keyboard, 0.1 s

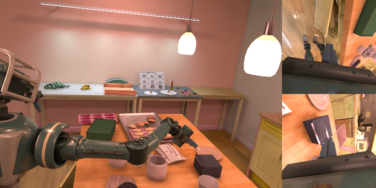R 341 561 1027, 80 58 12, 58 -81 9, 0. L -614 534 1284, 42 91 -5, 90 -42 -11, 0. Base. Camera 730, 2 28 96, 100 -8 0

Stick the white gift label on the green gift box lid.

R> r2 z4
